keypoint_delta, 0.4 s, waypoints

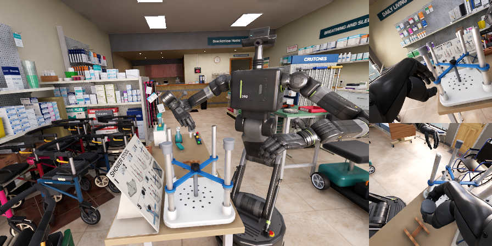R 26 279 934, 38 91 17, 40 0 -91, 28, tips 15 24 124, 23 67 125, 7 67 125, -10 42 56, -22 42 51. L 299 304 588, -58 80 15, 81 54 24, 13, tips 15 -33 124, 21 -60 125, 4 -60 125, -12 -61 121, -28 -63 110. Base. Camera 552, -1 26 96, 100 4 0

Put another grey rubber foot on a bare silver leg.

R436418423530500446489499467t502519495i499490497m500491497r500499500l501500501 L500500500503503501496498498t500500500i500500500m500500500r500501501l500500500 B500500500
